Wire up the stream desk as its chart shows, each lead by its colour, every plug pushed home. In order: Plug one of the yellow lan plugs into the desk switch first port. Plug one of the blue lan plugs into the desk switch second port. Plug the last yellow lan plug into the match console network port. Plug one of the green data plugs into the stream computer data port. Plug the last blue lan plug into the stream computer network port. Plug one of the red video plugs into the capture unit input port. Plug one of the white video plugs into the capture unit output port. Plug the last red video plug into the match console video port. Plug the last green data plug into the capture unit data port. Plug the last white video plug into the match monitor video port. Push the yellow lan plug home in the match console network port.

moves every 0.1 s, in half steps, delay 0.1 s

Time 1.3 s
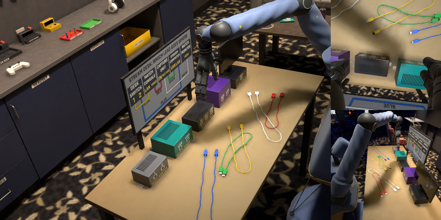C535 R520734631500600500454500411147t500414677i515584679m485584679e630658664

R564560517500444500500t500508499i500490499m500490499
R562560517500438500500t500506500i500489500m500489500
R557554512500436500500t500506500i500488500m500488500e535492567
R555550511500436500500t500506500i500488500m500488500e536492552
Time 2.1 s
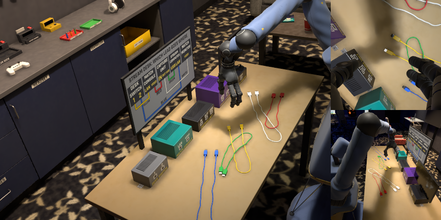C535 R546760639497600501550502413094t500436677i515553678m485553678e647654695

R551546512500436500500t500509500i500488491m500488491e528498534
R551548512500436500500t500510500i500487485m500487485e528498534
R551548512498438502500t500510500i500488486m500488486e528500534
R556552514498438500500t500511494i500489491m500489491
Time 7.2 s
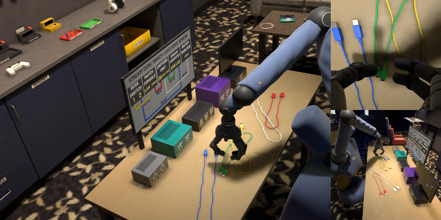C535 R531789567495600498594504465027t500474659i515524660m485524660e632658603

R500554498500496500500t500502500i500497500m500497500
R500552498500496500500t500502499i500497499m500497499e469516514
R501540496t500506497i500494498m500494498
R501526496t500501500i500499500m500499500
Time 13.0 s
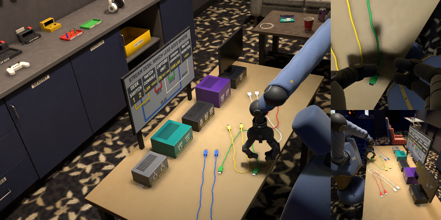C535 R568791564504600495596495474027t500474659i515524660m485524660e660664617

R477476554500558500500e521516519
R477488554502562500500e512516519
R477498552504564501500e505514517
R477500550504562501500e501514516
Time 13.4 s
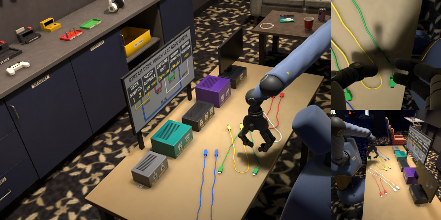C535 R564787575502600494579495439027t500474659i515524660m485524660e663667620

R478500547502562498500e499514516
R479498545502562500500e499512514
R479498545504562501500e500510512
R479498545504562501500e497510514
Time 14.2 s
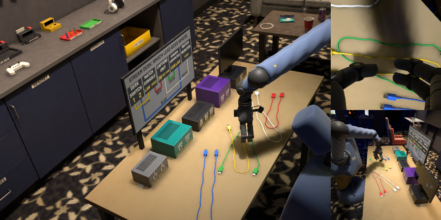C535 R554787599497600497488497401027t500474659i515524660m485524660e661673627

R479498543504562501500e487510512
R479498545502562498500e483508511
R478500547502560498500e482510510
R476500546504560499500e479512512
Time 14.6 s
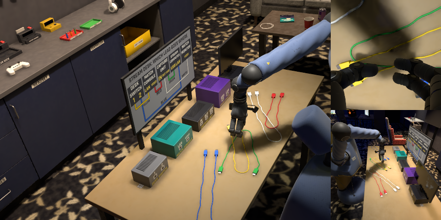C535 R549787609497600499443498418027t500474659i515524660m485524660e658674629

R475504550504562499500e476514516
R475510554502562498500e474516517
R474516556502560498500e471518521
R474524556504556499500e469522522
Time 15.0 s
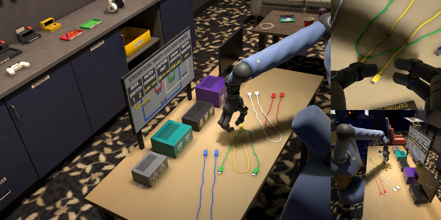C535 R544789622499600502412499453027t500474659i515524660m485524660e651678633

R478524549504544501500e471522521
R482522537502528500500e480520518
R489514522502514500500
R494506507502506500500
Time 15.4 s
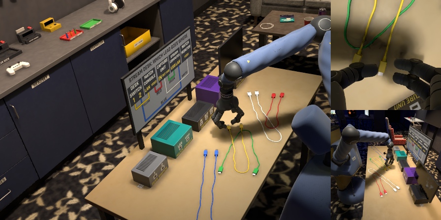C535 R540794631500600503402500479027t500474659i515524660m485524660e647681635

hold
hold
hold
hold
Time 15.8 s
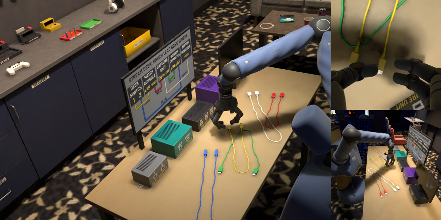C535 R539795632500600503402500482027t500474659i515524660m485524660e646681636

R504516493500492500500
R506536489500486500500
R504538493
R501528496
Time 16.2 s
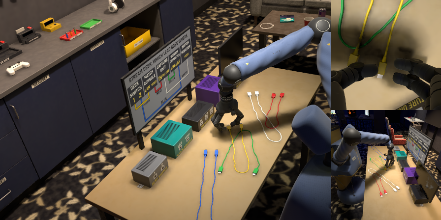C535 R540799631500600503403500477027t500474659i515524660m485524660e646683638

R501514496
hold
hold
R498500498502498500500
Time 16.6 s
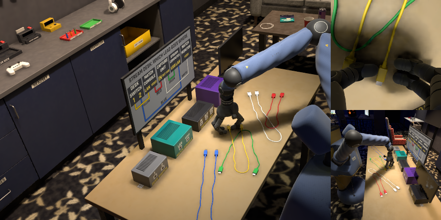C535 R540803631500600503403500476027t500474659i515523660m485524660e645685640

hold
Ri500501501
Rt500502500m500499500
Rt500506500i500496501m500495500
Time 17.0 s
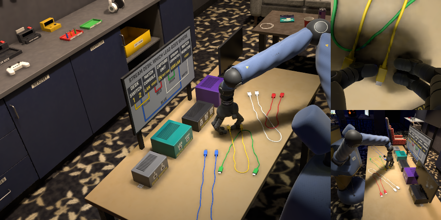C535 R540803631499600504403500475027t500474659i515523659m485524660e645685639

hold
Ri500496501m500495500
Rt500503500i500496501m500495500
Ri500496501m500495500
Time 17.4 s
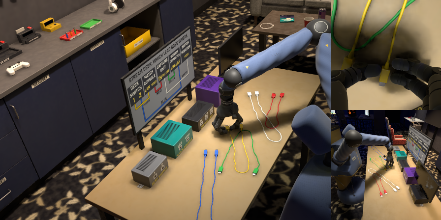C535 R540803631499600503403500475017t500480659i515519660m485519660e645685639

Rt500503500i500496500m500495500
Rt500503500i500495500m500495500
Rt500499500m500501500
Rt500503498i500498499m500497498
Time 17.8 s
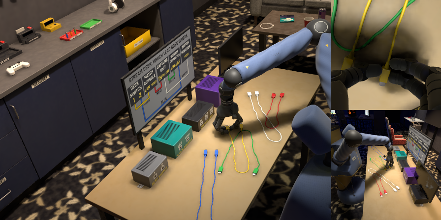C535 R540803631499600504403500475011t500482659i515515660m485515661e645685639

Rt500509495i500493497m500492496
Rt500515491i500490494m500487493
Rt500515491i500489494m500487493
R497480493e504490493
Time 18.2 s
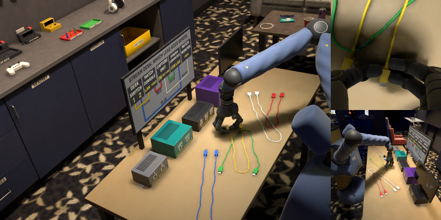C535 R540804631499600504403500475008t500483658i515513659m485514660e645685639

R493452486e504478480
R485422472500496500500m500486493e503466468
R480402459500490500500i500489495e499456455
R476394446500486500500e492450447
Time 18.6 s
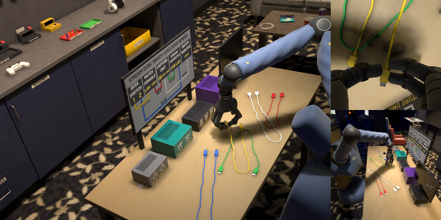C535 R537788626499600504404500472008t500483658i515513659m485514660e646677632

R471398435500484500500e485452446
R463416421498482498500e472458449
R453438409498480498500e455466452
R445460401500478500500e444474456
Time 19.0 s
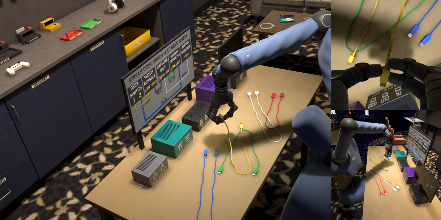C535 R529770609499600503409500459008t500483658i515513659m485514660e640667619

R438474395500478500500e437482458
R436482393498478500500e433486460
R436488395498476500500e430490461
R436490395498476500500e431492459
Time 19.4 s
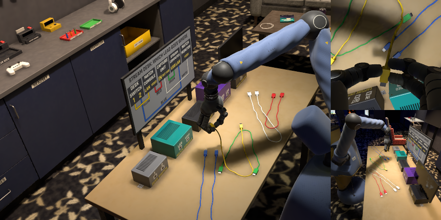C535 R517766589499600503416501445008t500483658i515513659m485514660e629664611

R436492395498476500500e429494457
R434496396498476502500e428498454
R431504398498478502500e424504454
R426516403500478502500e418510454
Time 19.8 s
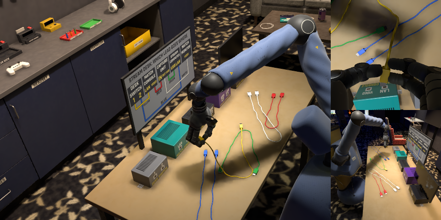C535 R500765564499600503429501430008t500483658i515513659m485514660e608661596

R423530409500478502500e411518455
R421546418498478502500e408526459
R420558430498480502500
R418568444498482502500
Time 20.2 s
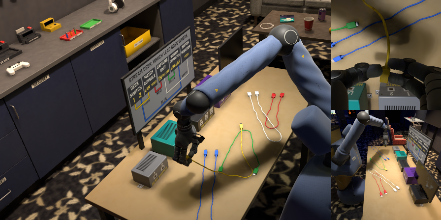C535 R482775546499600502442501419008t500483658i515512659m485514660e587666585

R415574456500484502500
R419572475500486502500e421546469
R426562495500490502500
R441546510499494504500e447544499
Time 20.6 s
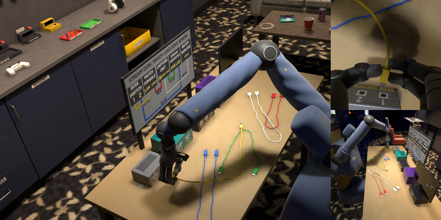C535 R466789540500600502450501413008t500483658i515512659m485514660e572673579

R458534518e459546522
R476520518e474536525
R492506509e489518514
hold
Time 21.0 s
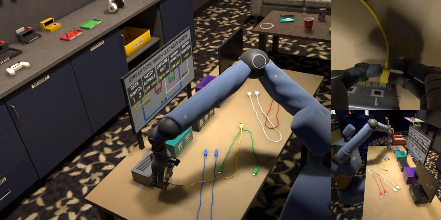C535 R458796543499600501452500412008t500483658i515512659m485514660e563682580

hold
hold
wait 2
R502498500
hold
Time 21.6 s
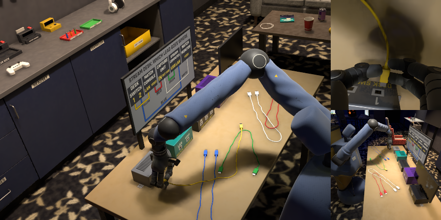C535 R458795543498600501452500412008t500483658i515512659m485514660e563682580

hold
hold
R500498502
R497498505500498498500
R496498507
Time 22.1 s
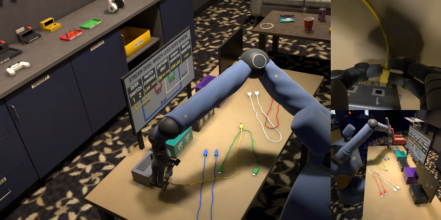C535 R458795544498600501452500412008t500483658i515512659m485514660e563683580

R496498509502498500500
R496498509502498500500
R496496507
R494498507
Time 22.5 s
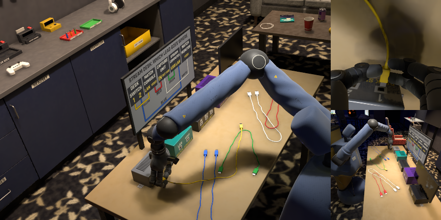C535 R457796546499600502453501412008t500483658i515512659m485514660e562683579

R493498507
R493498505
R493498505e489512506
R493498505e486518509
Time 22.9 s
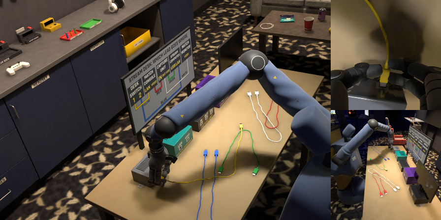C535 R455795547499600502453501412008t500483658i515512659m485514660e561684579

R493498505e486520509
R491496506e489514504
R488496508500500500500e490510498
R488498508e488510498
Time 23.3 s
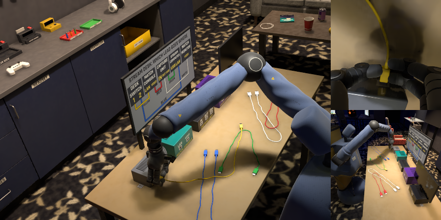C535 R454796548499600502453501412008t500483658i515512659m485514660e560686581

R486498509e487514503
Re487514503
R490496508
R495496503
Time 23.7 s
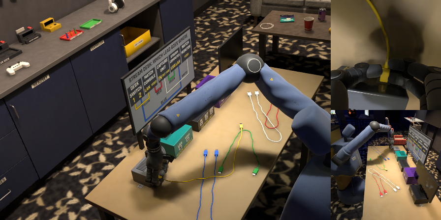C535 R452796549499600502453501412008t500483658i515512659m485514660e558688582

R502496498e495508505
Re494512509
R502496498
hold
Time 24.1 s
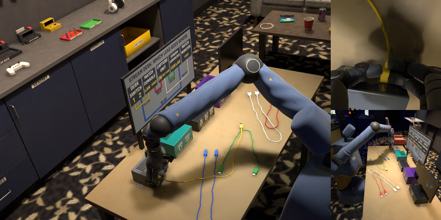C535 R452796549499600502453501412008t500483658i515512659m485514660e558690583

hold
Rt500514493i500491496m500488494
Rt500505496i500499498m500496497
Rt500496499i500507500m500505499
Rt500493500i500510501m500509500
Rt500492501i500510502m500509500
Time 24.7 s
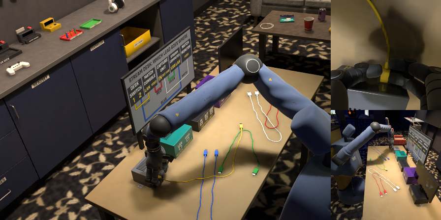C535 R452796549499600502453501412013t500481658i515516659m485517660e558689583

Rt500495501i500506501m500505500
Rt500498500i500502500
hold
Rt500501500
hold
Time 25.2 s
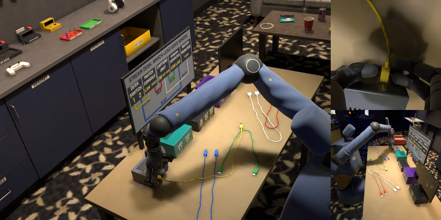C535 R452796549499600502453501412026t500475658i515523660m485523660e558689583

hold
R502496498
R511484496
R526464495
R546454503500508500500
R565460522498520502500
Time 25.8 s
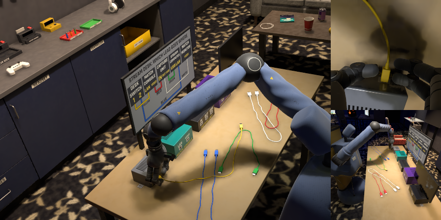C535 R455792549499600502453501412025t500476658i515523660m485523660e560687584

R582474539498532502500e564490585
R595488556495544503500e575498601
R598496561495554503500e588492596
R596498561497558504500e592488580
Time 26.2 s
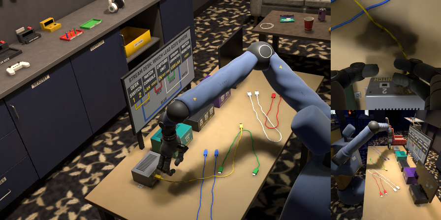C535 R474787558496600500430498429025t500476658i515523660m485523660e580683606

R593496554497558504500e586498577
R589496553497558504500e583510581
R589500555497558504500e582516576
R592506558499558504500e585518571
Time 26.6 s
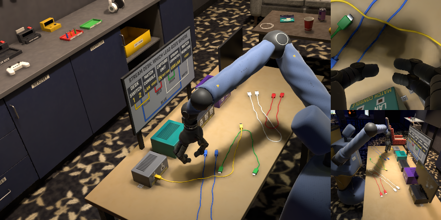C535 R495786571492600501406492466025t500476658i515523660m485523660e601684623

R591514555501552504500e583520564
R580522547500542502500e570522555
R564526538500530500500e554522544
R547526528502518500500e537520530
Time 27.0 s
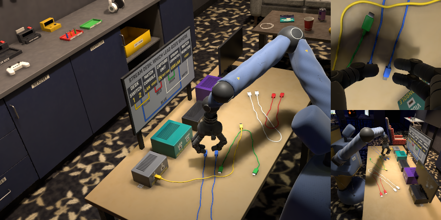C535 R514791583489599503401489502025t500476658i515523660m485523660e617688635

R529518516500508498500e523514519
R511506504500502498500
hold
hold
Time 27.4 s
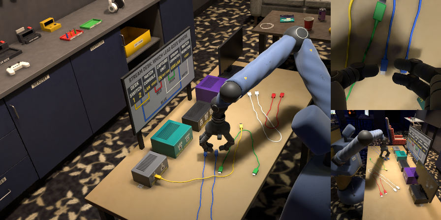C535 R519794586489599504401489508025t500476658i515523660m485523660e620690638

hold
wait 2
R499498496
hold
hold
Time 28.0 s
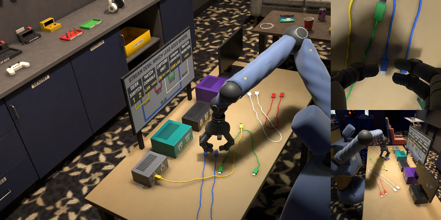C535 R519794586489599505401489508025t500476658i515523660m485523660e620689637

hold
R497518493
R496536489
R498538491
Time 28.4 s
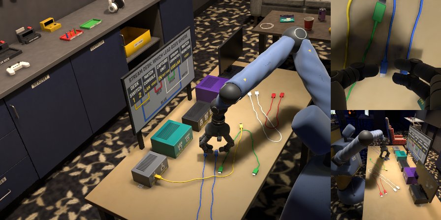C535 R519798585489599505401489508025t500476658i515523660m485523660e618692638

R501530496
hold
R500502498
hold
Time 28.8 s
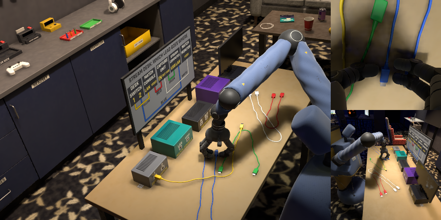C535 R519802585489599505401489508025t500476658i515523660m485523660e616694640

hold
Rt500504500i500496500m500496500
Ri500495500
Rt500504500i500495500m500496500
Rt500503500i500495500m500496500
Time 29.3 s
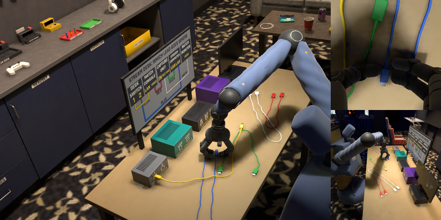C535 R519802585489599505401489508018t500479658i515519660m485520660e616694640

Rt500503500i500495500m500496500
Rt500503500i500495500m500496500
Rt500504500i500495500m500496500
Rt500499500i500495500m500501500
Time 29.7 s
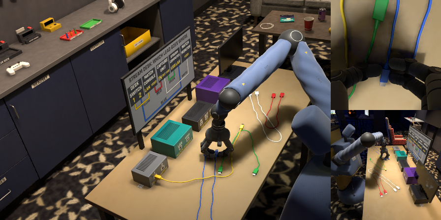C535 R519802585489599505401489508011t500482659i515514660m485516660e616694640

Ri500495500m500501500
Rt500503498i500498499m500497499
Rt500510495i500495496m500492497
Rt500515492i500491494m500488495
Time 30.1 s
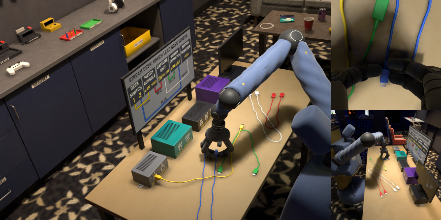C535 R519802585489599505401489508008t500482658i515511660m485516660e616694640

R499494496t500516491i500489494m500487494
R493476493500498500500
R486456487500494500500m500487494e505478485
R475440474500482500500t500516490i500488493e497468473
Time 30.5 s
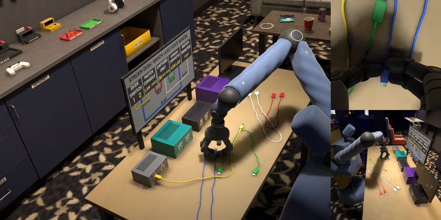C535 R517798584489599504401489506007t500483659i515511660m485515660e617691638

R461436463500468500500e485468466
R441450449500456500500e461476461
R427470436500446500500e441484459
R426488434500442500500e435492460
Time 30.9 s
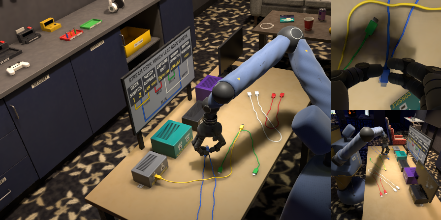C535 R507788575488599501403489479007t500483659i515511660m485515660e612686631

R427496438500442502500e437496460
R427498438498440502500e435498458
R427498438498440502500e434498452
R420504443500444502500
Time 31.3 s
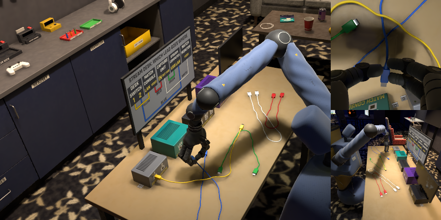C535 R491787562490599495422489438007t500483659i515511660m485515660e597684620

R414512452500448502500
R419522477500458500500
R433528500500472502500
R452526515500486502500e469518490
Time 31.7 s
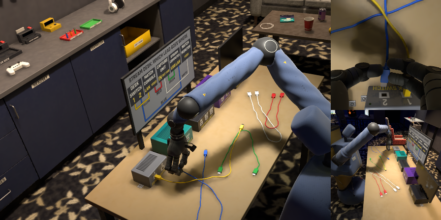C535 R471791554493599492450489414007t500483659i515511660m485515660e578686607

R470520516e482514498
R486510509e491510504
hold
hold
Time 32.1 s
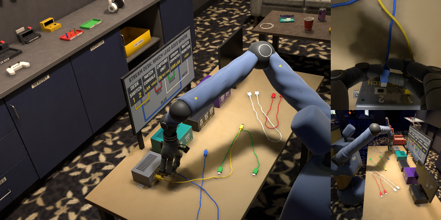C535 R467794557493599491452489413007t500483659i515511660m485515660e575688606

hold
hold
hold
R496498501500502500500
R493500505500504498500
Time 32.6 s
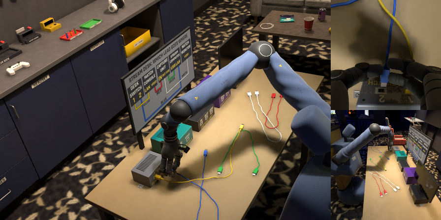C535 R466794557492599492451489413007t500483659i515511660m485515660e575688606

R493502505501504496500
R491500504500504498500
R491498504
R493498505
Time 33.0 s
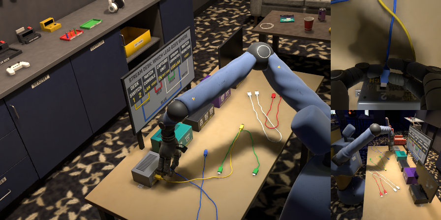C535 R465795559494599492449490415007t500483659i515511660m485515660e573688605

R491498504
R491498504
R491498504
R491498504
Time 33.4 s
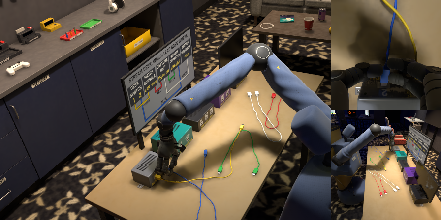C535 R463795560494599492449490415007t500484659i515511660m485515660e573689605

R489498506
R489498506
R486498507
R486498509
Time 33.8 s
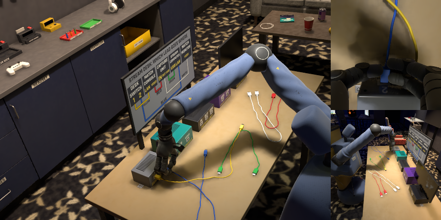C535 R461795561494599492449490415007t500483659i515511660m485515660e571689604

R491498506
hold
R496498501
R498498500
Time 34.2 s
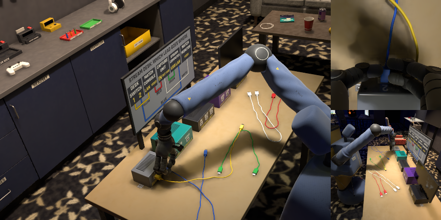C535 R461795561493599492449490415007t500483659i515511660m485515660e571690604

R500498500
hold
hold
R500498498
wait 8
Rt500510493i500493495m500491495
